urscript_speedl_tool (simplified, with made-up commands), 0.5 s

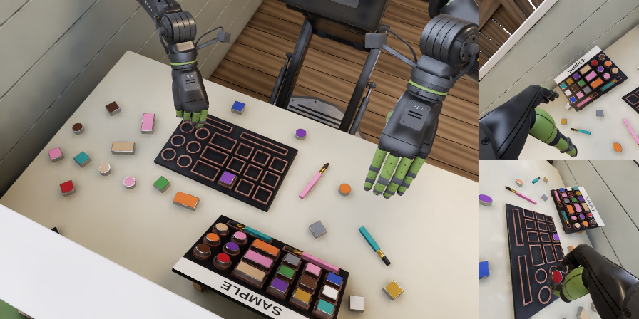R -107 887 660, -11 99 -4, 33 0 -94, 12, tips 15 27 124, 15 64 126, 7 44 65, -10 41 57, -22 41 52. L 248 672 411, 0 100 0, 45 0 89, 96, tips 15 12 123, 21 -106 124, 4 -106 125, -13 -107 122, -28 -104 102. Base. Camera 965, 0 85 52, 100 0 0

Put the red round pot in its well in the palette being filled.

right: speedl(in_tool([-0.086, 0.121, 0.051, 0.00, -0.16, 0.00]), a=5)
right: rq_move(255)
right: set_thumb([0.000, 0.000, 0.000])
right: set_index([0.000, -0.003, 0.000])
right: set_middle([0.000, 0.002, -0.001])
right: set_ring([-0.002, 0.003, -0.003])
right: set_little([0.000, 0.000, 0.000])
left: speedl(in_tool([-0.001, 0.000, 0.000, 0.00, 0.00, 0.00]), a=5)
left: rq_move(0)
left: set_thumb([0.000, 0.000, 0.000])
left: set_index([0.000, 0.000, 0.000])
left: set_middle([0.000, 0.000, 0.000])
left: set_ring([0.000, 0.000, 0.000])
left: set_little([0.000, 0.000, 0.000])
set_base([0.000, 0.000, 0.000])
